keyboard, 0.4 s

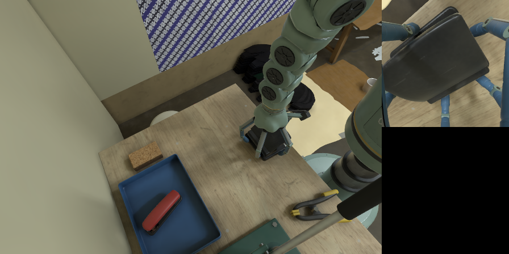R 153 736 385, 0 100 0, -89 0 -46, 104, tips 0 -68 191, 61 -20 191, 32 43 191, -31 43 191, -60 -19 191. Camera 774, -11 84 53, 99 13 0

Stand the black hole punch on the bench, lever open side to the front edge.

> a5 f8 s3 q1 x15
